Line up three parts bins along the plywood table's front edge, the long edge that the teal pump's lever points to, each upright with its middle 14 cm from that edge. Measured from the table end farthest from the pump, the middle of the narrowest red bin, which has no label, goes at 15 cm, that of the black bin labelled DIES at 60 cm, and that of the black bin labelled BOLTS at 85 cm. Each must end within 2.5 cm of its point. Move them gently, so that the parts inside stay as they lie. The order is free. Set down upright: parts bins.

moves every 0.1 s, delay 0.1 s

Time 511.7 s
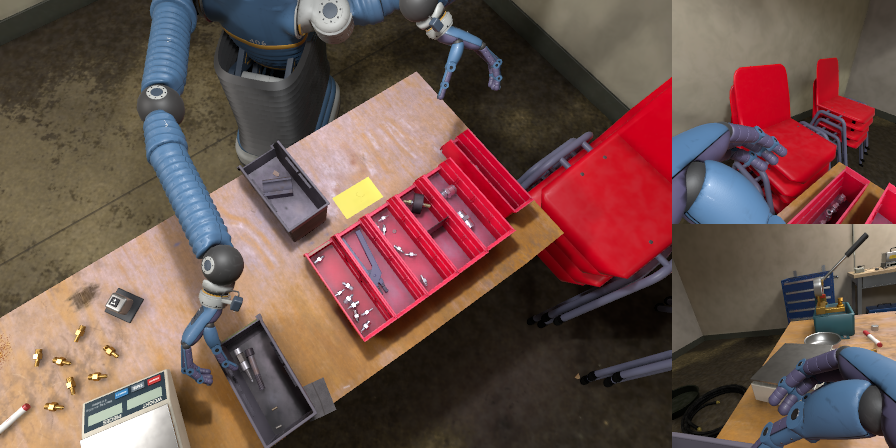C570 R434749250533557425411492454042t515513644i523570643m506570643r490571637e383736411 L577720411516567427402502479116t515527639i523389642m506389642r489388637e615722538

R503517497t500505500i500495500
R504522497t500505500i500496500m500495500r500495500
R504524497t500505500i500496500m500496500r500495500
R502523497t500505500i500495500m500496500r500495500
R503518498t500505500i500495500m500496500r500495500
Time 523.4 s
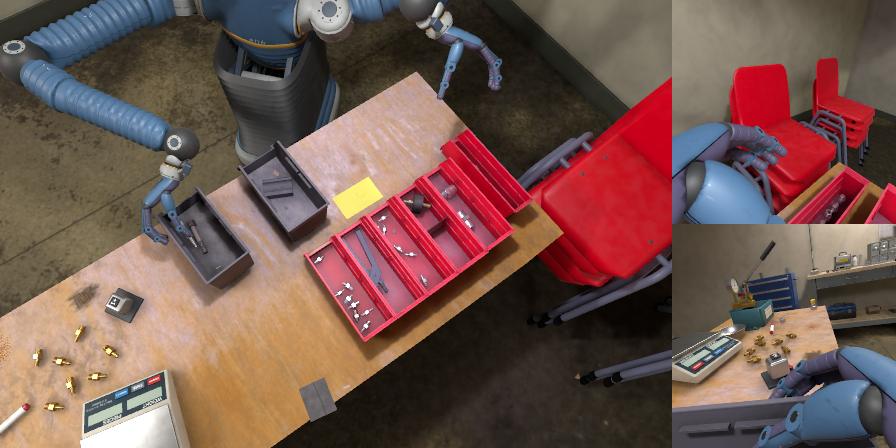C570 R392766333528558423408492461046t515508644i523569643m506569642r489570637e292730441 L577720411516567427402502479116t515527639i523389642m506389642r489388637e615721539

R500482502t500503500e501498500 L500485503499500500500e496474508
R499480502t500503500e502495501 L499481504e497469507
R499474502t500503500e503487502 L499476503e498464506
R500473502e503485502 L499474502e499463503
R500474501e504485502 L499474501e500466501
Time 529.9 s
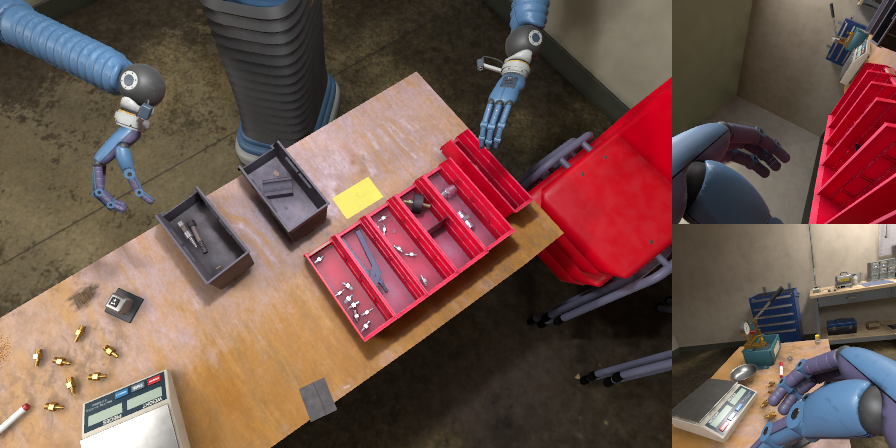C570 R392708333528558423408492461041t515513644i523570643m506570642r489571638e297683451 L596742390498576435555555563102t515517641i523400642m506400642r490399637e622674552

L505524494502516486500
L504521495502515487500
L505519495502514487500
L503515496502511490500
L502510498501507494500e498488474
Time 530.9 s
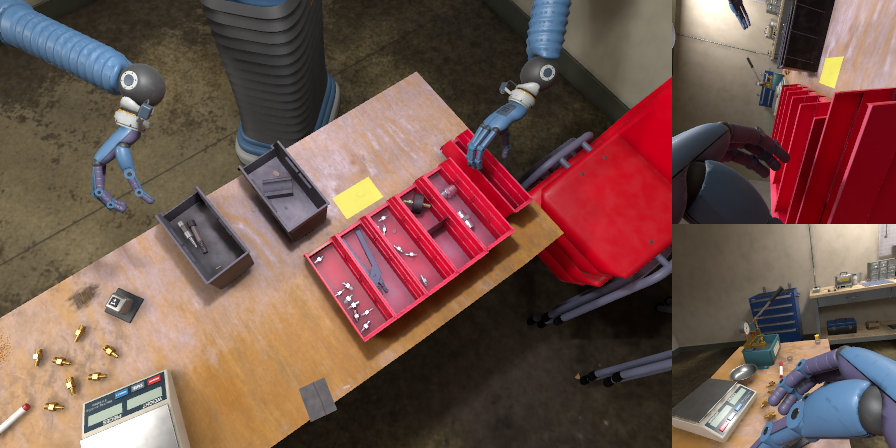C570 R392708333528558423408492461041t515513644i523570643m506570642r489571638e297683451 L600760385500580439588529538102t515517641i523400642m506400642r490399637e621657527

hold
hold
L500496502
L500495502
L499496502
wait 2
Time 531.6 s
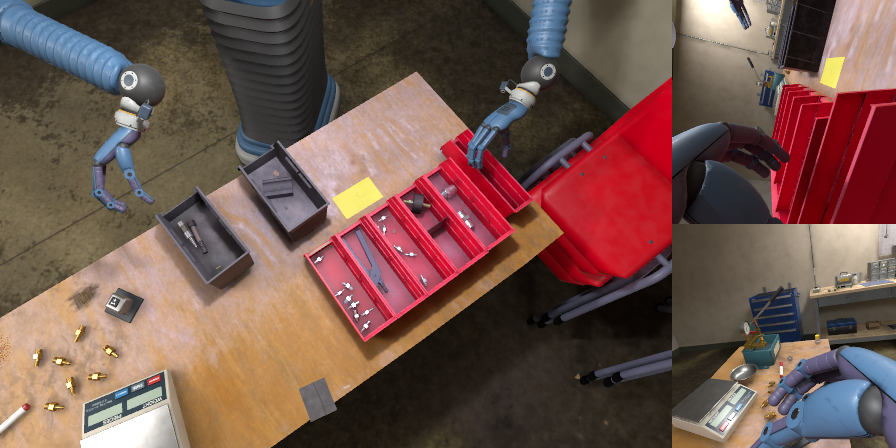C570 R392708333528558423408492461041t515513644i523570643m506570642r489571638e297683451 L600759386500580439587529539102t515517641i523400642m506400642r490399637e621656527

L500502500t500498500i500501500m500501500r500501500
L501508498t500495503i500504500m500504500r500504500e501505488
L502517496t500493502i500505500m500505500r500505500e501506480
L502522495t500492500i500505500m500505500r500505500e502510478
L503524495500500499500i500505500m500505500r500505500e503513479
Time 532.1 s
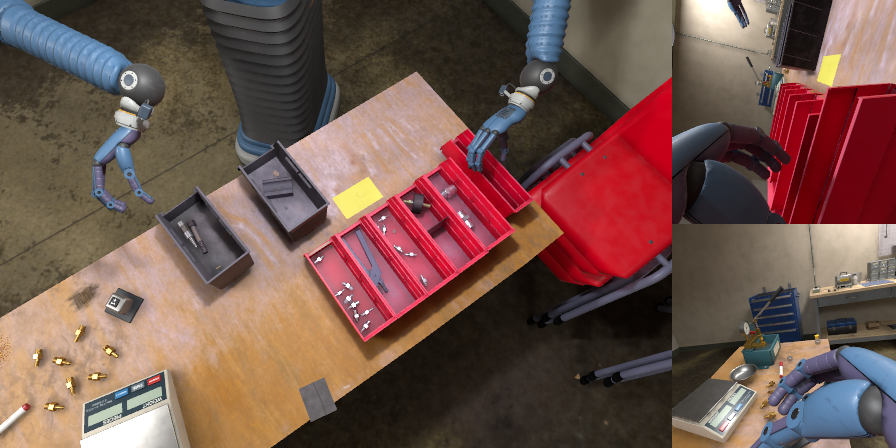C570 R392708333528558423408492461041t515513644i523570643m506570642r489571638e297683451 L600765384500580440587530538092t515511643i523405642m506404642r490404637e621658522

R499498502 L504523495t499500500i500505500m500505500r500505500e504516483
L502518497t499500499i500505500m500505500r500505500e504517487
L502511498i500505500m500505500r500505500e503514490
L500504500t500496498i500505500m500505500r500505500e501507492
Lt501495499i500505500m500505500r500505500
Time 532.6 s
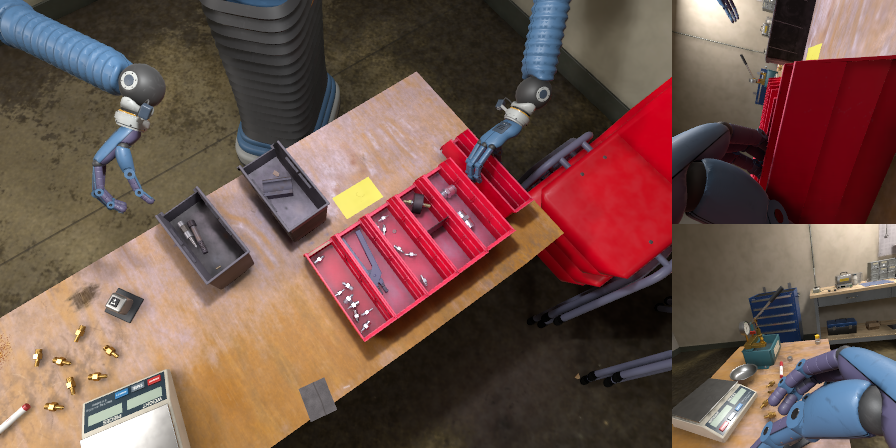C570 R392708333528558423408492461041t515513644i523570643m506570642r489571638e297683451 L602775382500580440588529538082t514509642i523413642m506412642r490412637e623663517

R499498501 L499498501t500499500i500505500m500505500r500505500
Lt500501500i501500500m500505500r500505500
Li500499500m500505500r500505500
Lm500505500r500499500
Lm500505500
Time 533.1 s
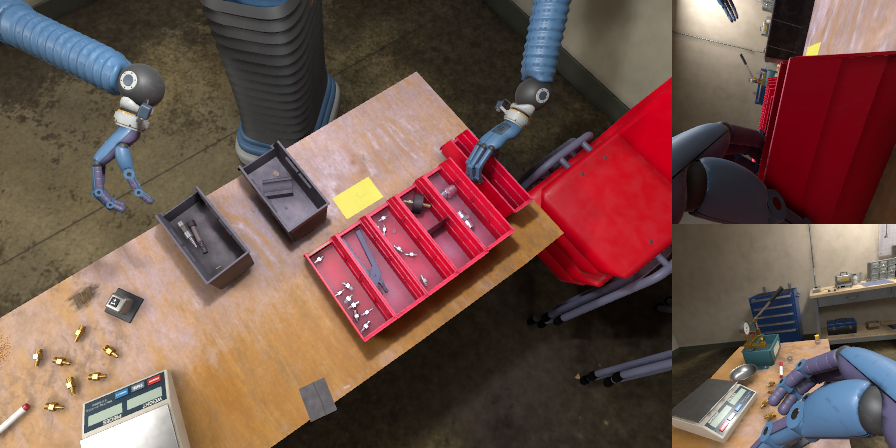C570 R392708333528558423408492461041t515513644i523570643m506570642r489571638e297683451 L602775382500580440588529538077t515509641i523415642m506419642r490417637e623663517

Lt500494502i500503500m500501500r500501500
Lt501482504i499510499m500504499
Lt501470505i499517497m500508497r500504500
Lt501469504i499516497m500511497r500505499
Lm500512497r500506499
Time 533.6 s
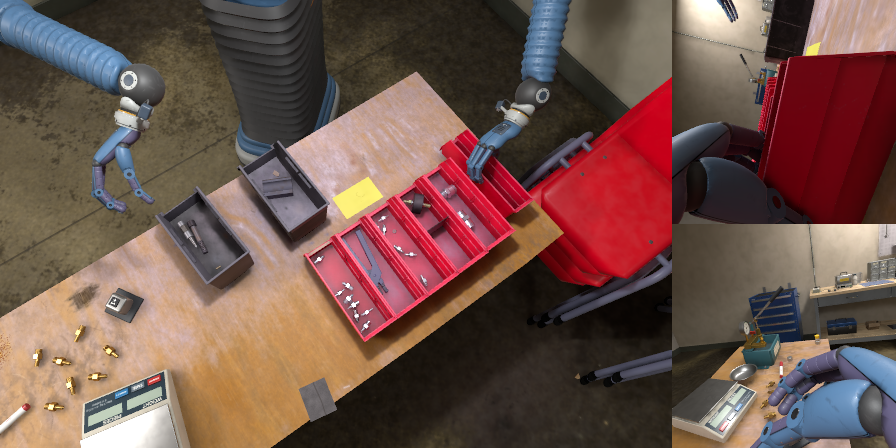C570 R392708333528558423408492461041t515513644i523570643m506570642r489571638e297683451 L602775382500580440588529539069t515503643i523420641m506420642r490417638e623663517

hold
Lr500506499
hold
L500496502499500501500
L501494502498500502500
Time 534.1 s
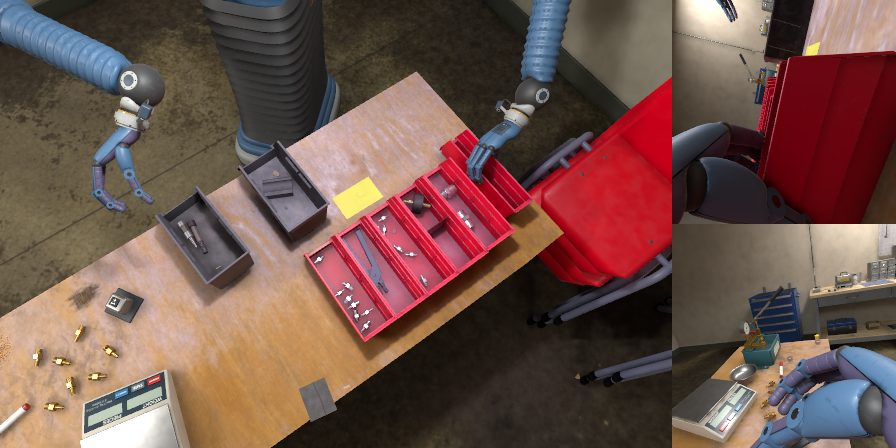C570 R392708333528558423408492461041t515513644i523570643m506570642r489571638e297683451 L602775382501580440588529539067t515502644i523420641m506420642r490417637e623663517

L501491504498500503500
L499488507497500504500t500474503
L496488512497500503500
L492489518498500503500
L487492524
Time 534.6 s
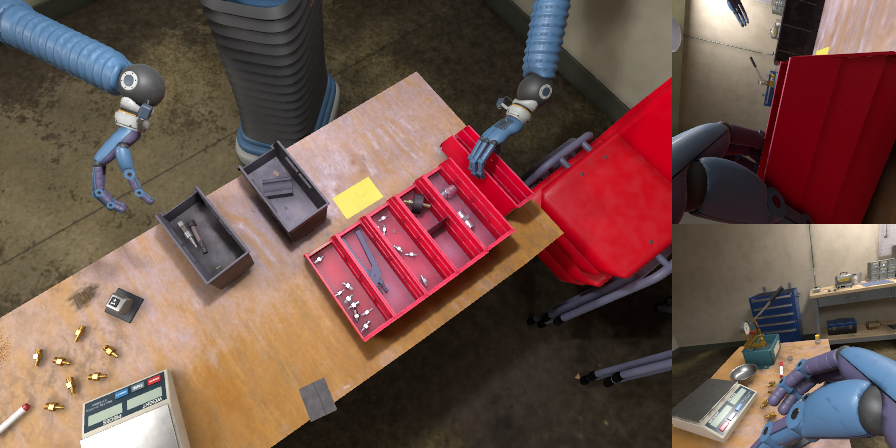C570 R392708333528558423408492461041t515513644i523570643m506570642r489571638e297683451 L602772384497577437586534537066t515501644i523420641m506420642r490417637e623663521

L483494529
L479497535
L476497540t499475502
L473497544
L472497545e496498531
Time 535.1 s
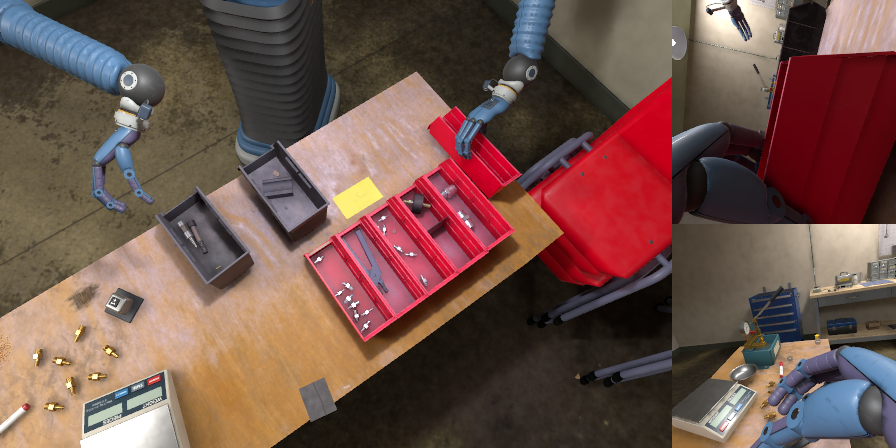C570 R392708333528558423408492461041t515513644i523570643m506570642r489571638e297683451 L591771402496577436586536537067t515502644i523420641m506420642r490417637e621657536

L472497545e496504536
L472497544e496508540
L472497544e494508540
L471497544500501501500e492508538
L470498540e492508535
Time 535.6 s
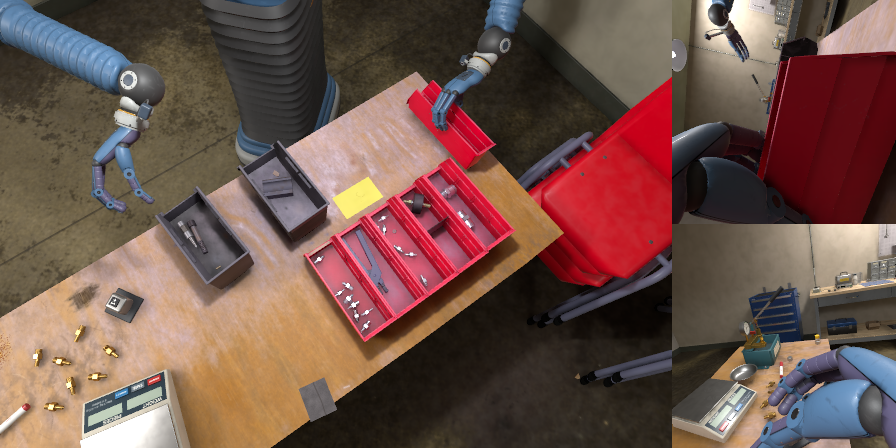C570 R392708333528557423408492461041t515513644i523570643m506570642r489571638e297683451 L577771425496576436586536537067t515502643i523420641m506420642r490417637e617660560

L469497533t499475503i499513499e493509529
L468497522e497510520
L469497511e500515508
L471499500501501500500
L475500493502501499500
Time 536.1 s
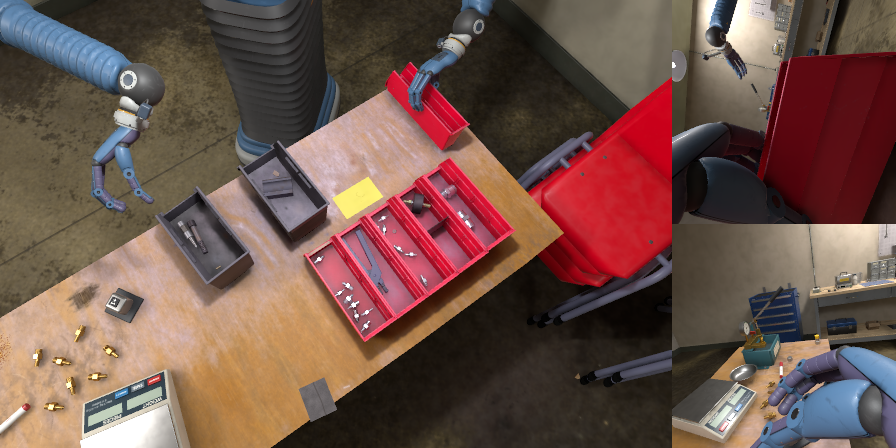C570 R392708333528558423408492461041t515513644i523570643m506570642r489571638e297683451 L560771436495576436586536537067t514502643i523420641m506420642r490417637e616667570

R499498501 L480502490502500498500
L486503492502500497500
L492503496502500497500
L495502499502500497500
L497502500
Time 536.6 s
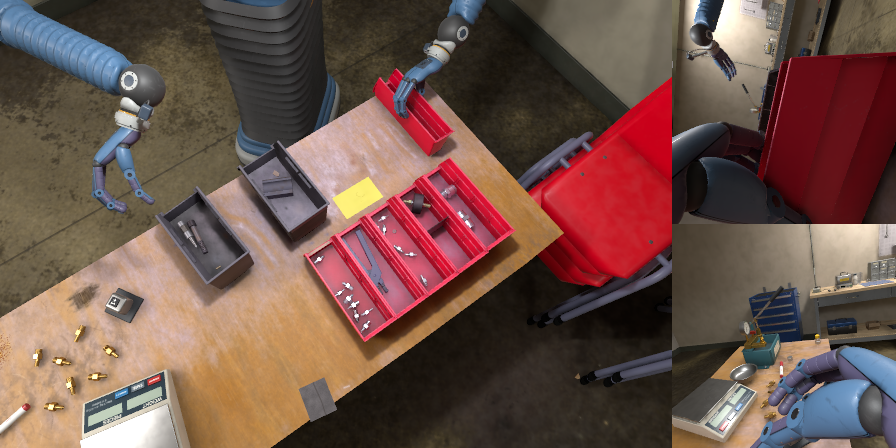C570 R392708333528558423408492461041t515513644i523570643m506570642r489571638e297683451 L553774432498579439587531538067t514502643i523420641m506420642r490417637e619670563

L498501500501500499500
Lt499476503
L499498501
hold
hold
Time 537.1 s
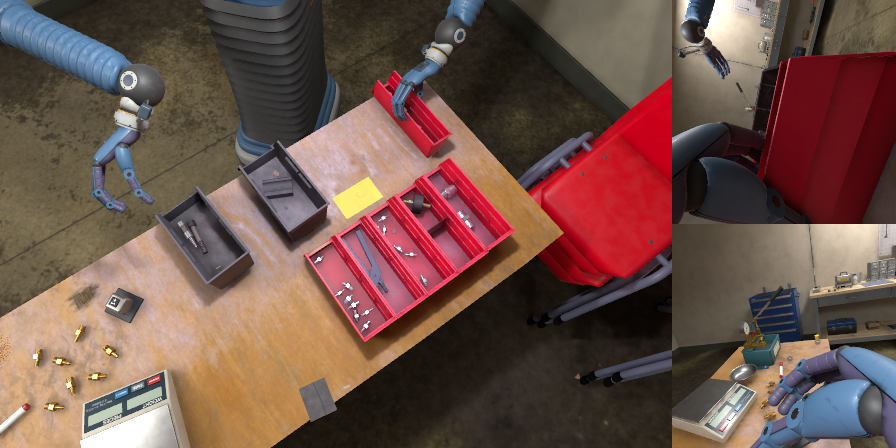C570 R392708333528558423408492461041t515513644i523570643m506570642r489571638e297683451 L553775432500580440588529538067t514502644i523420641m506420642r490417637e619671562

Lt500483502i500510499m500509498r500504500
Lt500494501i500503500m500503500r500501500
Lt500500502i500499500m500499500r500499500
Lt500501503
Lt500497502i500499500m500499500r500499500
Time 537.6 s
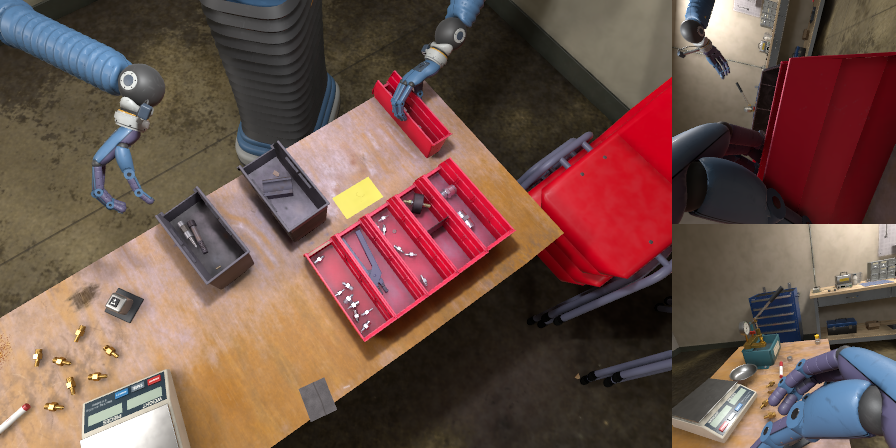C570 R392708333528558423408492461041t515513644i523570643m506570642r489571638e297683451 L552775432500580440588529538069t514503645i523419641m506419643r490416638e619671562

Lt500503498i500499500m500499500r500499500
Lt500504497i500497500m500497500r500497500
Lt500510497i500491500m500491499r500491500
Lt501513498i500485501m500485500r500486500
Lt501515497i500485501m500485500r500487500
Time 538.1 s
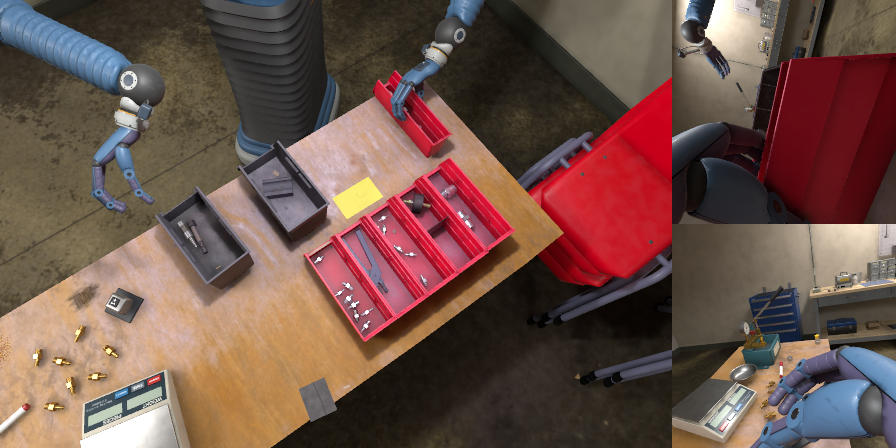C570 R392708333528558423408492461041t515513644i523570643m506570642r489571638e297683451 L553775432500580440588529538083t514510643i523412642m506413642r490410638e619671562

Lt501509498i500491500
hold
Lt500499500
hold
Lt500498500
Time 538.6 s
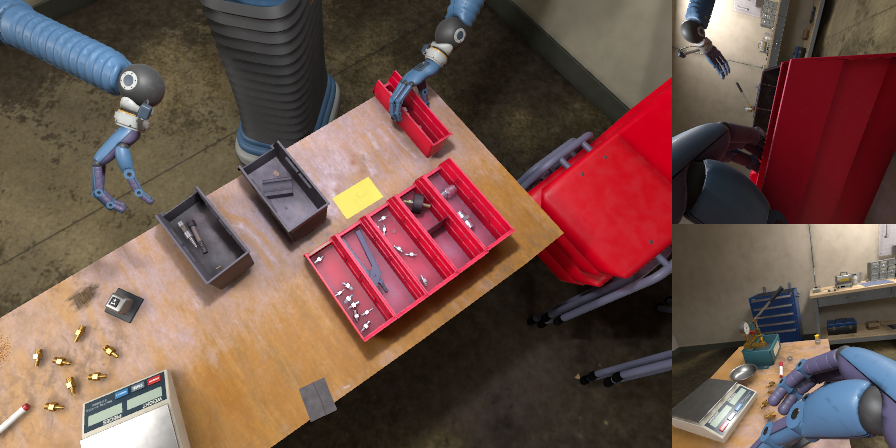C570 R392708333528558423408492461041t515513644i523570643m506570642r489571638e297683451 L553775432500580440588529538105t515520641i523400642m506400642r489400638e619671562

hold
L499498501t500498500
L500496499
L502492497
L505486493
L508479489
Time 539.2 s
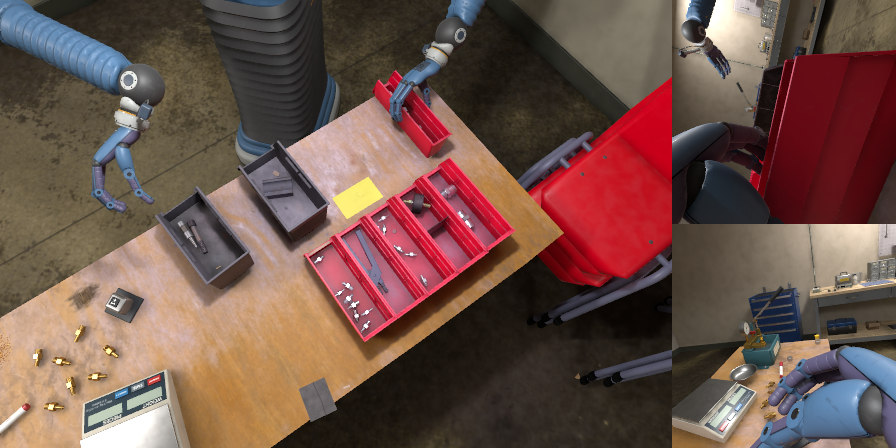C570 R392708333528558423408492461041t515513644i523570643m506570642r489571638e297683451 L553774431499580440588529538102t515517641i523400642m506400642r489400638e619669561

L509473486
L510471485
L511471485
L511471484
L511471484
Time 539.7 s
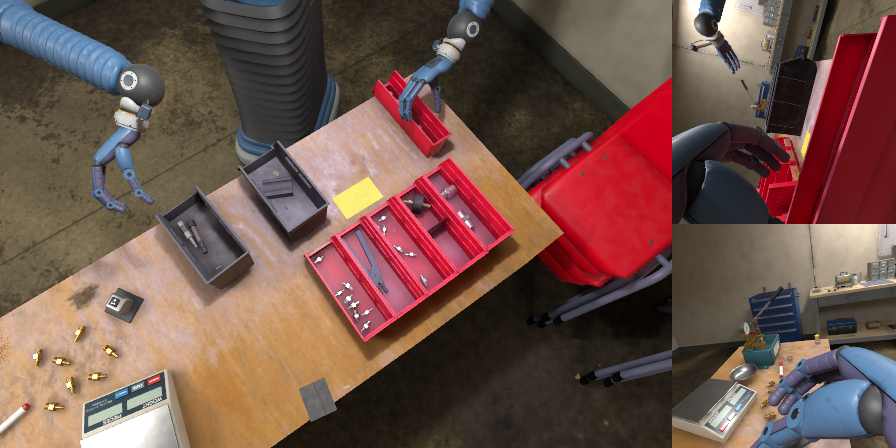C570 R392708333528558423408492461041t515513644i523570643m506570642r489571638e297683451 L558762424500580440588529538102t515517641i523400642m506400642r489399638e617655556

L511471484
L511471487499500499500
L512470490
L515470495
L517470501
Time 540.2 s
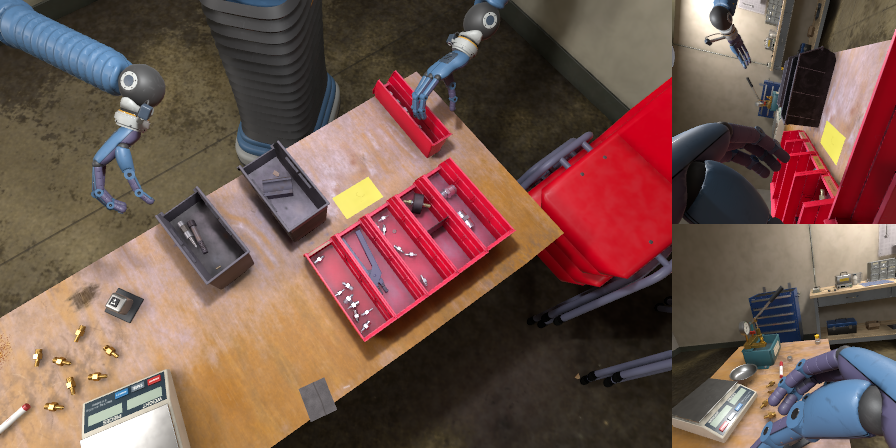C570 R392708333528558423408492461041t515513644i523570643m506570642r489571638e297683451 L565746415500580440588529538102t515517641i523400642m506400642r489399638e611638552

L516474505
L512481507
L506489505
hold
L500498501
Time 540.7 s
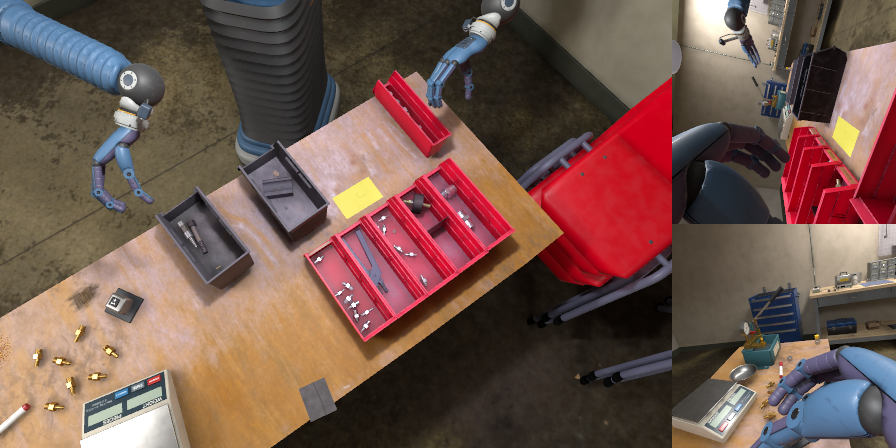C570 R392708333528558423408492461041t515513644i523570643m506570642r489571638e297683451 L571737417500580439588529538102t515517641i523400642m506400642r489399638e606630555

hold
hold
hold
hold
hold
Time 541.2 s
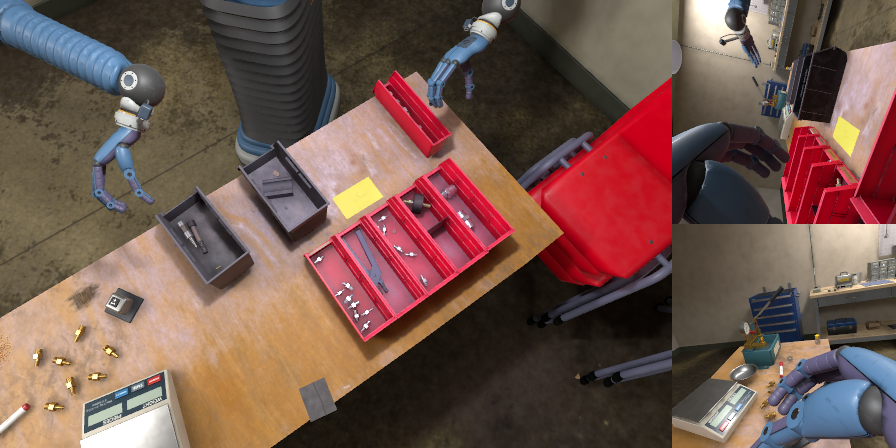C570 R392708333528558423408492461041t515513644i523570643m506570642r489571638e297683451 L572737417500580439588529538102t515517641i523400642m506400642r489399638e606630555

hold
hold
hold
hold
hold
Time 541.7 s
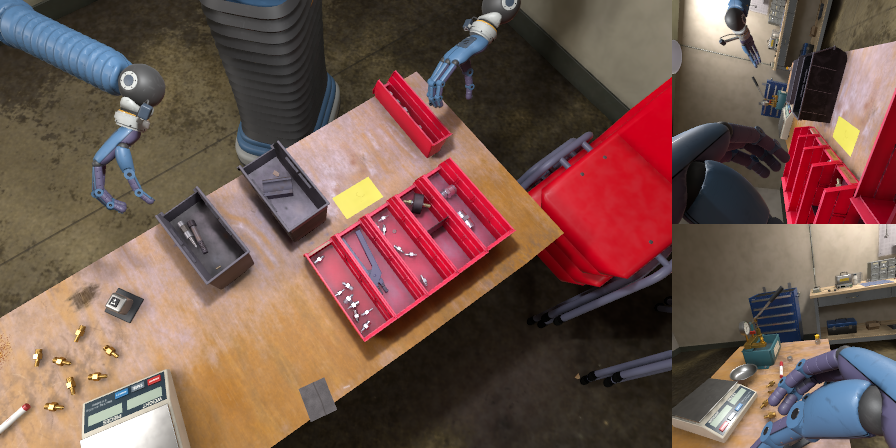C570 R392708333528558423408492461041t515513644i523570643m506570642r489571638e297683451 L572737417500580439588529538102t515517641i523400642m506400642r489399638e606630555

done
